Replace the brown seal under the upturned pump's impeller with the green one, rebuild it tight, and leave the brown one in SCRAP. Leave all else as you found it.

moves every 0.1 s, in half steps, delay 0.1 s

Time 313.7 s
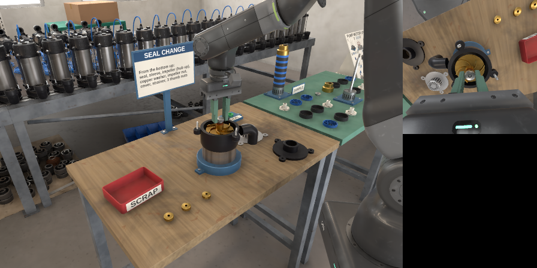C529 R514595440500600500409500458024e566486382

hold
R500498498500500500500
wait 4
R500498498500500500510
hold
hold
hold
R502500498500528500500
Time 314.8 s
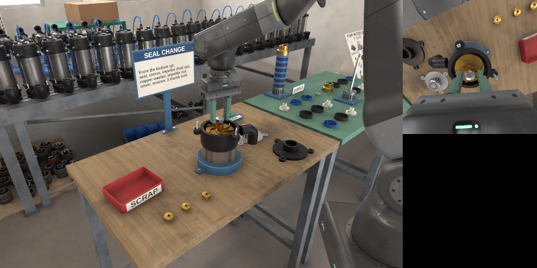C529 R514595440500600500409500458034e566486382

R502500498500576500500
R502500496500608500500
R502500496500616500500
R502498498500616500500
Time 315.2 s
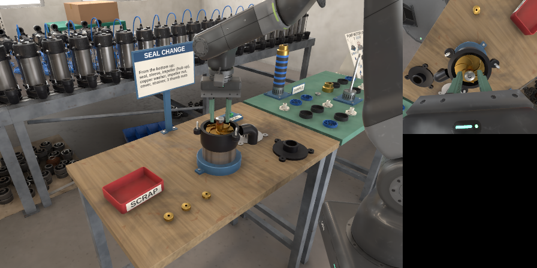C529 R514596440500600500401500514034e566486382

R502498500500618500500
R502498500500618500500
R502498498500618500500
R500498498500618500500
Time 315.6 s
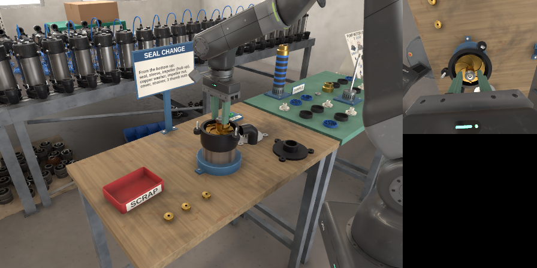C529 R514596440500600500447500585034e566486382

R500500498500618500500
R502500498500618500500
R502498498500618500500
R502498498500618500500
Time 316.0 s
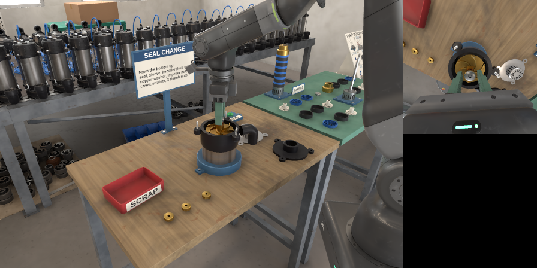C529 R514596440500600500531500595034e566486382

R500498498500618500500
R502498498500618500500
R502498498500618500500
R502500498500618500500
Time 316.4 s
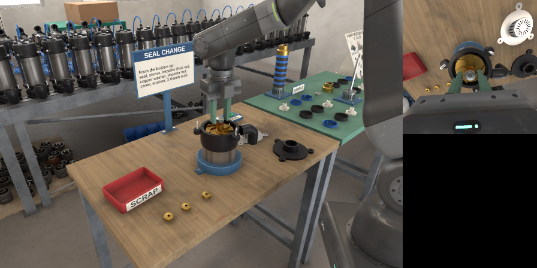C529 R514596440500600500593500537034e566486382

R500500498500618500500
R500498498500618500500
R502498498500618500500
R502498498500618500500
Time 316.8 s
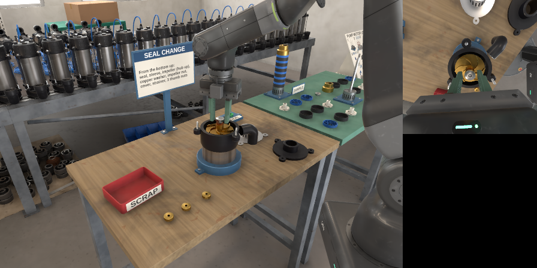C529 R514596440500600500588500453034e566486382

R502498498500618500500
R502498498502618500500
R502498498502618500500
R500500498500590500500
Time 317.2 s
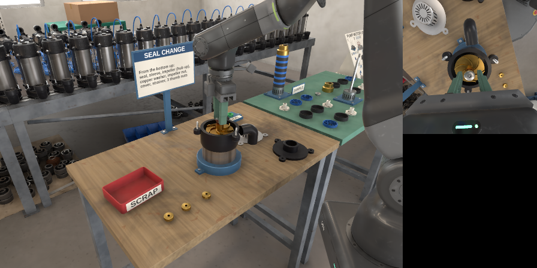C529 R514596440500600500520500402034e566486382

R500500500500544500500
R502498500500512500500
R502498498
hold
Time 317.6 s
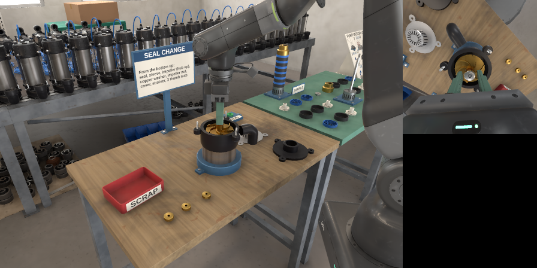C529 R514596440500600500490500401034e566486382

R500498498500500500466
hold
hold
R502500498
hold
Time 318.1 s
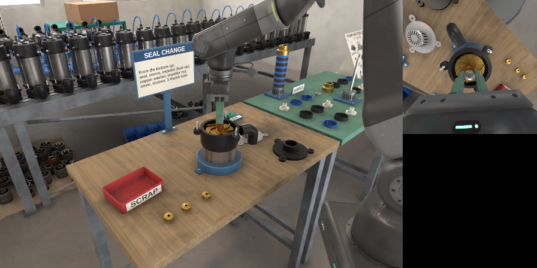C529 R514595440500600500489500401024e566486382

hold
R502500496500474500500
R502500496500428502500
R502500496500394502500
R502500498500382500500
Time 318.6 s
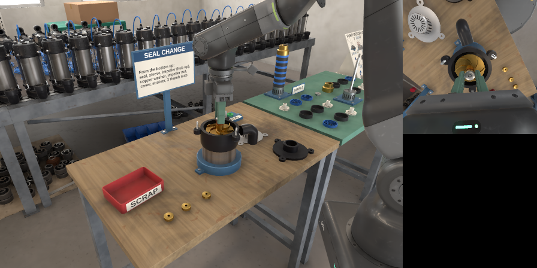C529 R514595440500600500523500403024e566486382

R502500498500380500500
R502500498500380500500
R502500498502382500500
R502500498500382500500
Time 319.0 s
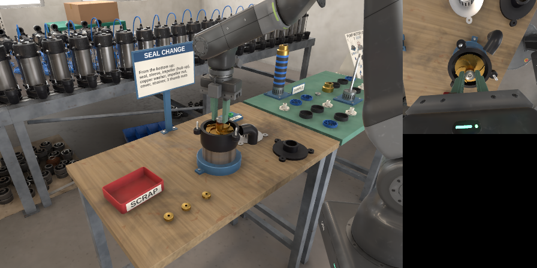C529 R514595440500600500590500456024e566486382

R502500498500382500500
R500500498500382500500
R500500498500382500500
R500500498500382502500
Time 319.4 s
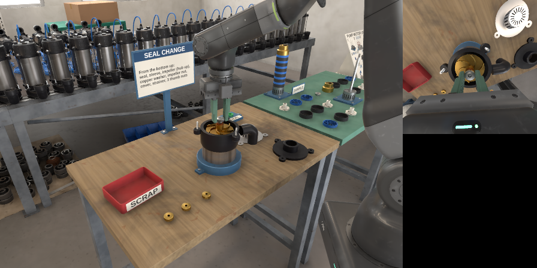C529 R514595440500600500591500540024e566486382

R500500498500382500500
R500500498500382500500
R500500498500382502500
R500500498500382502500
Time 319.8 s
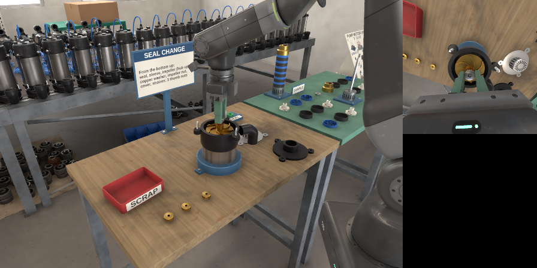C529 R514595440500600500528500596024e566486382

R500500498500382500500
R500500496500382500500
R500500496500382500500
R500500496500382500500
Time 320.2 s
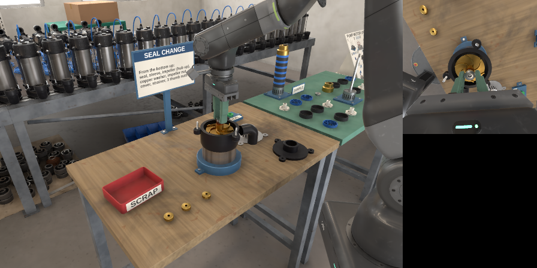C529 R514595440500600500444500583024e566486382

R500500496500382500500
R500500496500382500500
R500500496500382500500
R500500496500382500500
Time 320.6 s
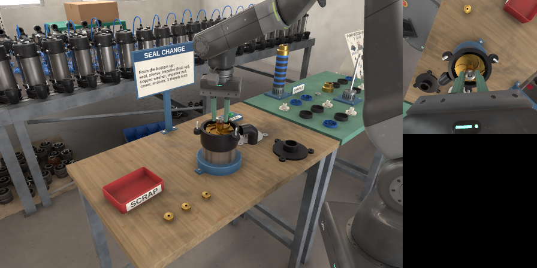C529 R514595440500600500401500511024e566486382

R500500496500408500500
R500500496500454500500
hold
hold
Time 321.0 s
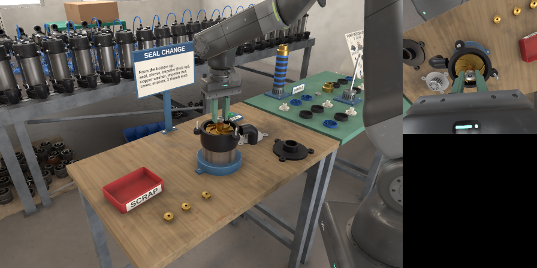C529 R514595440500600500409500459024e566486382

R500498498500500500500
hold
hold
hold
R500498498500500500500
hold
hold
hold
R502498498500500500510
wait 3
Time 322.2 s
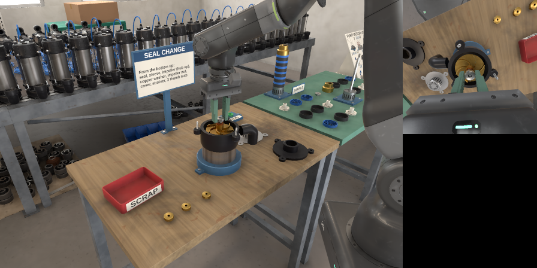C529 R514595440500600500409500458024e566486382

hold
R500500498500532500500
R500500496500580500500
R502500496500608500500
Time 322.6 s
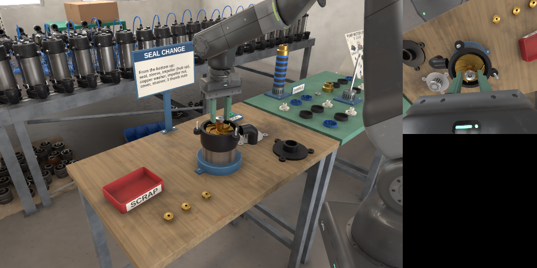C529 R514595440500600500406500466034e566486382

R502498498500616500500
R502498498500618500500
R502500498500618500500
R502500498500618500500
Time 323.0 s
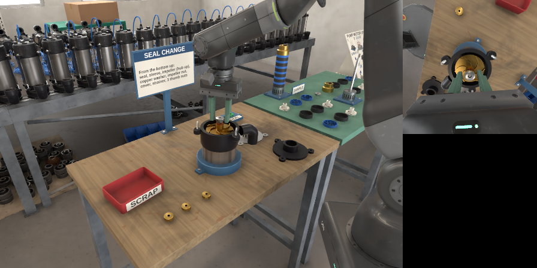C529 R514595440500600500412500547034e566486382

R500498498500618500500
R500498498500618500500
R502498498500618500500
R502498498500618500500
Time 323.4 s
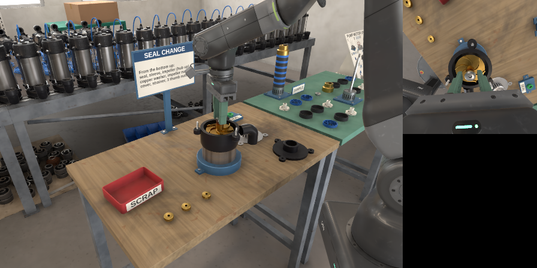C529 R514595440500600500479500598034e566486382

R502498498500618500500
R500498498500618500500
R500500498500618500500
R502500498500618500500
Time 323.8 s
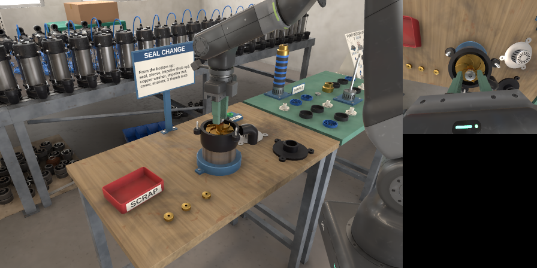C529 R514595440500600500562500579034e566486382

R502498498500618500500
R502498500500618500500
R500498500500618500500
R502500498500618500500
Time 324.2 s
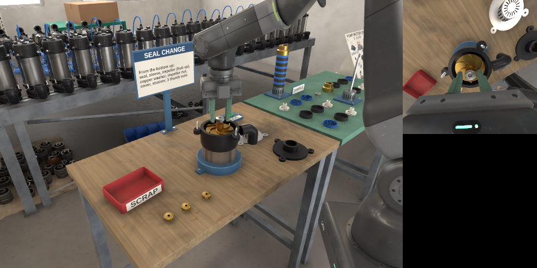C529 R514595440500600500600500503034e566486382

R502498498500618500500
R502498498500618500500
R500498498500618500500
R500500498500618500500
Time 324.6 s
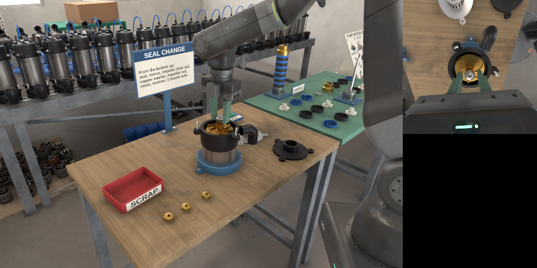C529 R514595440500600500567500425034e566486382

R502498498502616500500
R502498498502588500500
R502498498500542500500
hold
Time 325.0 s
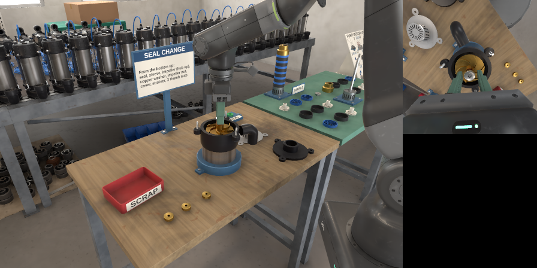C529 R514595440500600500494500400034e566486382

hold
R500498498500498500466
hold
hold
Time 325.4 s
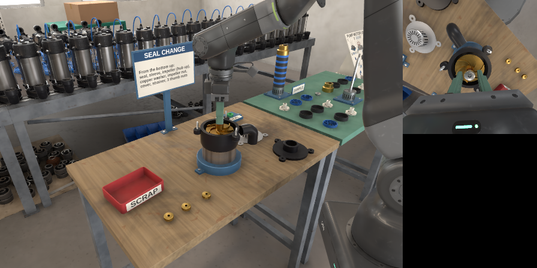C529 R514595440500600500490500401034e566486382

R502500498
hold
R502500496500470500500
R502498496500424502500
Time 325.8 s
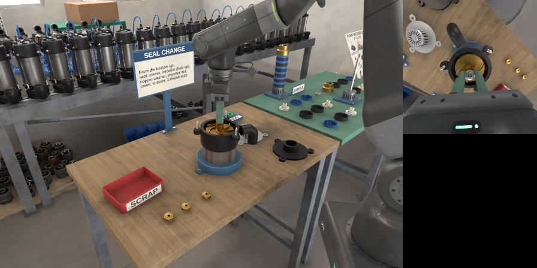C529 R514595440500600500492500400023e566486382

R502498496500392502500
R502498498500382500500
R502498498500380500500
R502498498500382500500
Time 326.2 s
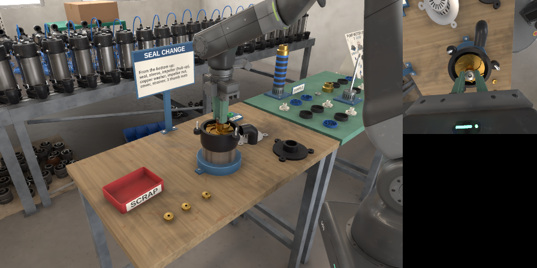C529 R514595440500600500564500423023e566486382

R502498498500382500500
R502498498500382500500
R500498498500382500500
R500498498500382500500
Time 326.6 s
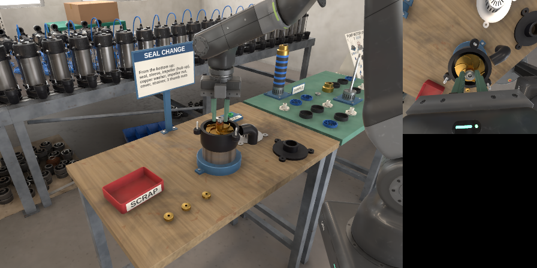C529 R514595440500600500600500500023e566486382

R500496498500382500500
R500496498500382500500
R500496498500382502500
R500496498500382502500
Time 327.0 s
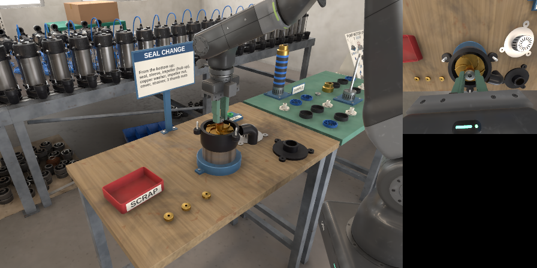C529 R514595440500600500564500577023e566486382

R500496498500382500500
R500496498500382500500
R500496498500382502500
R500496496500382502500
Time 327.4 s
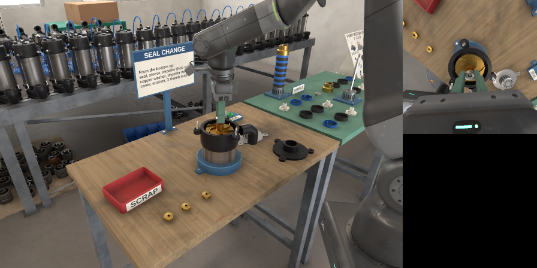C529 R514595440500600500483500598023e566486382

R500496496500382500500
R500496496500382500500
R500494496500382502500
R500494496500382502500
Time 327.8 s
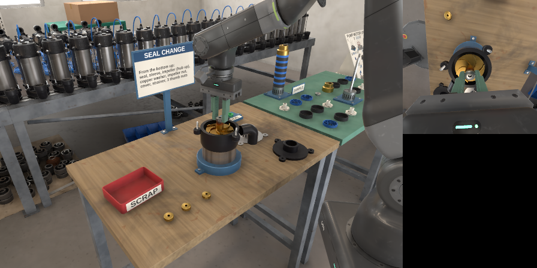C529 R514595440500600500413500550023e566486382

R500494496500382500500
R500498496500382500500
R500498496500412500500
R502498498500460500500
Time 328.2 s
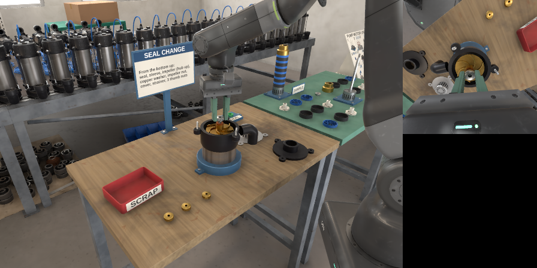C529 R514595440500600500405500468023e566486382

R502498498
hold
hold
R500488496500502500500
R500470496500506500500
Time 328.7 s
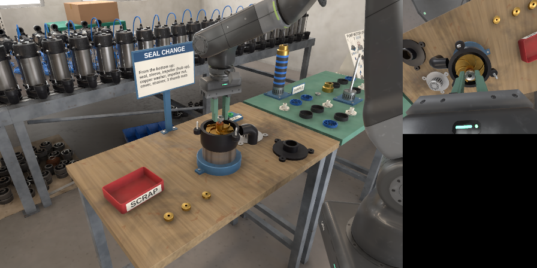C529 R514594440500600500409500460023e567486382

R490464484500522502500
R479472466500544502500
R463492445500566500500
R449510427500586500500
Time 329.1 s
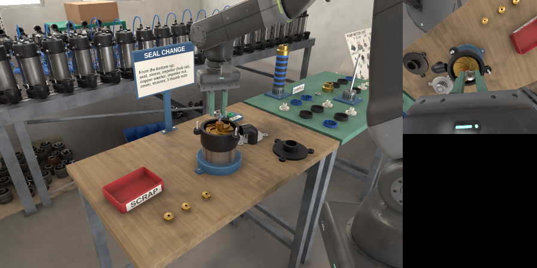C529 R511589435500600500402500482023e568484379

R441528417500600500500
R441540417498604500500
R445554421498606500500
R449566427500608502500
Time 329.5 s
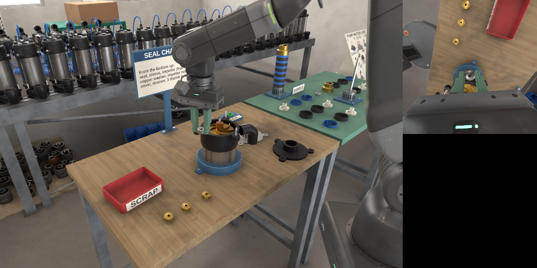C529 R499595418500600500414500552023e563485374

R457578437500608502500
R465588449500606502500
R475596462498604500500
R482596474498600500500
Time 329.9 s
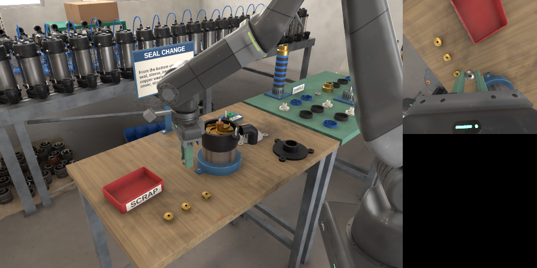C529 R490613406500600500476500597023e550491372

R492584486500578502500
R498564494500546502500
R502542498500522500500
R502528500
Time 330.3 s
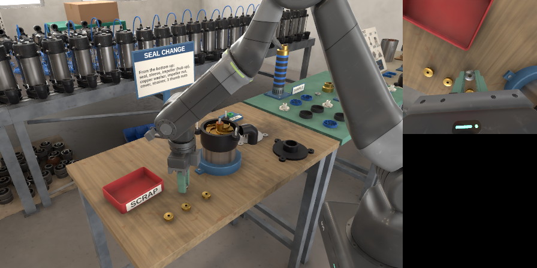C529 R488630403500600500524500597023e539499373

R502514500
hold
hold
R502502498500500500513
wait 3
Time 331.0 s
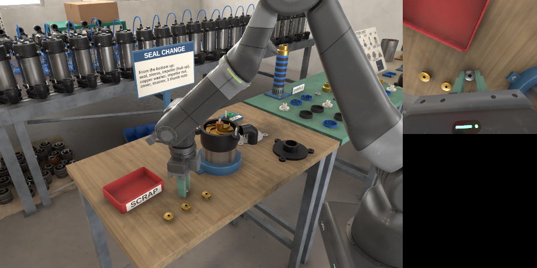C529 R488633403500600500526500597023e536501374

hold
hold
R502492500
R502474500
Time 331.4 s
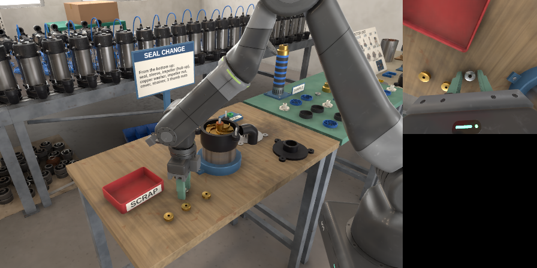C529 R488633403500600500526500597036e536501374

R502452502
R506424506
R510400512500502500500
R520388524500504500500
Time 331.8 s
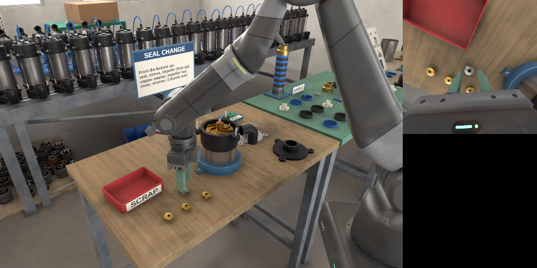C529 R488624404500600500526500597036e542496372

R529386536500504500500
R539394551500504500500
R549406565500504500500
R559422579500504500500
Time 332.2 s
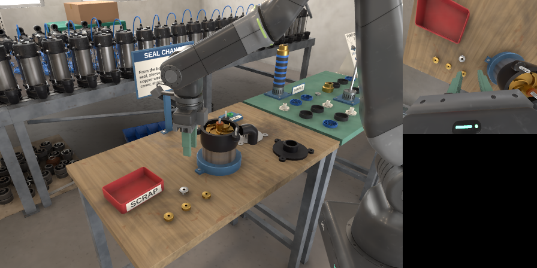C529 R494600411500600500529500596036e558487372

R565440587500504500500
R567464589500504498500
R563488585502504498500
R551518565
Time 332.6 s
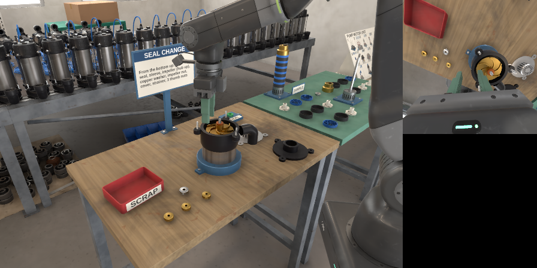C529 R507587429499600499531501595036e568484376

R533540543502502500500
R516550518
R506548504
R500538498
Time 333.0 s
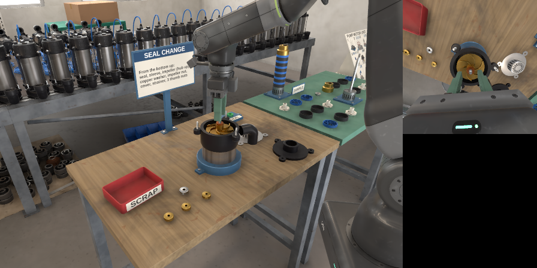C529 R514594440500600500533500594036e567485382

R500526498
R500514498
hold
R502498498
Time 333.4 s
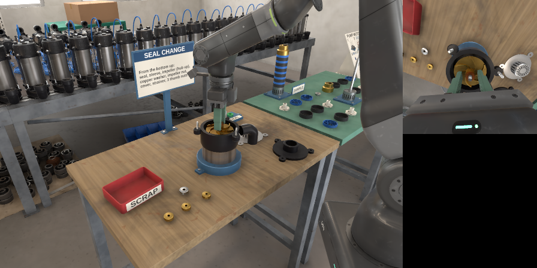C529 R514600440500600500533500594036e564487384

hold
R502498498500500500464
hold
hold
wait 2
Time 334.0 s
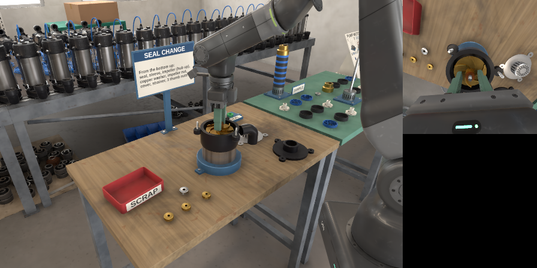C529 R514600440500600500533500594029e564487384

hold
R502496498
R502482498
R500468498
R500456498
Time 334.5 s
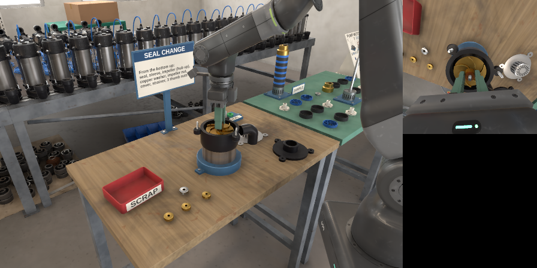C529 R514599440500600500533500594023e565487383

R500452498
R498450498500502500500
R492452498500504500500
R474458500500506500500
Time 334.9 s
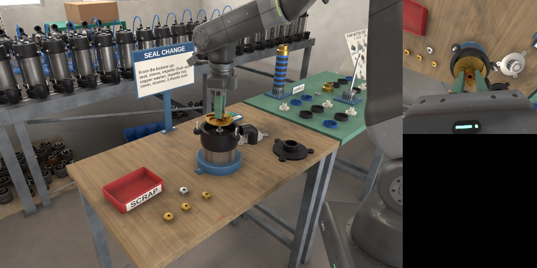C529 R514590440500600500533500594023e568485381

R452468501500510500500
R430478501500514500500
R414488501500514500500
R406498502500516500500
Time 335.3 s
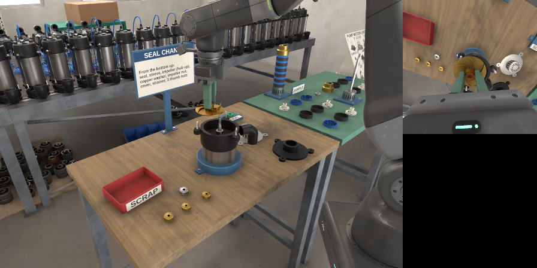C529 R504583440500600500540500592023e564486381

R404510502500516502500
R408522502500516502500
R414534503500516502500
R424552501500516500500
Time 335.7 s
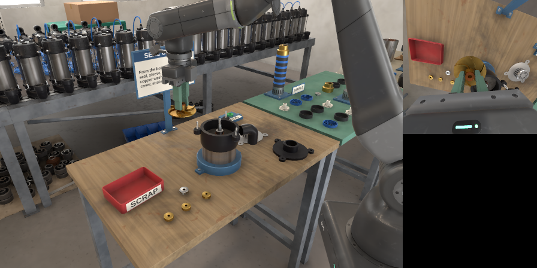C529 R484585441500600500551500586023e550494385

R436568501500516500500
R454580501502516502500
R468588499502516502500
R480592498500518502500
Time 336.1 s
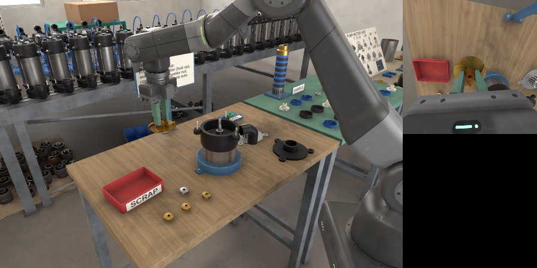C529 R469600442500600500561500579023e537505389

R488592500500516500500
R494582500500514500500
R498568498500512500500
R500550498500508502500
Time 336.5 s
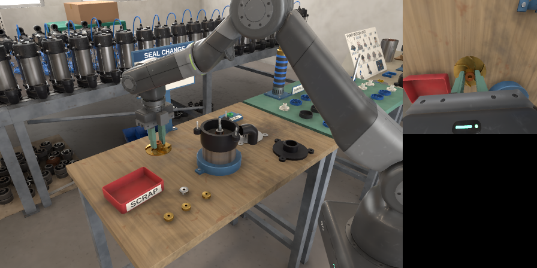C529 R466620442500600500570500572023e529514392

R502538498
R502526498
R502518498
hold
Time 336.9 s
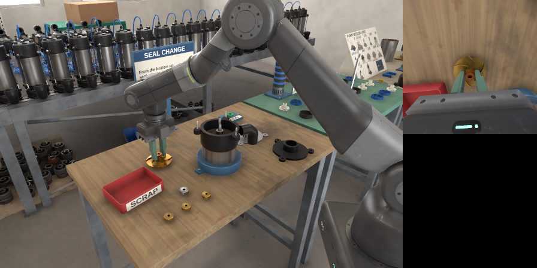C529 R465629442500600500572501569023e526518394

hold
R502502498500500500510
hold
hold
hold
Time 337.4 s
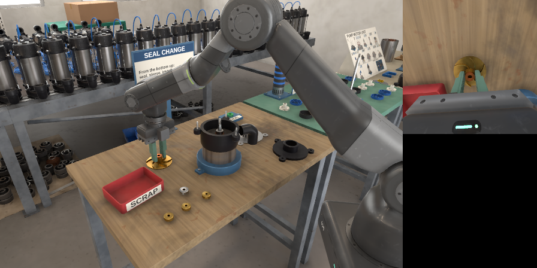C529 R466630441500600500572500569025e525519394

hold
hold
R502492500
R502476500
R502454498
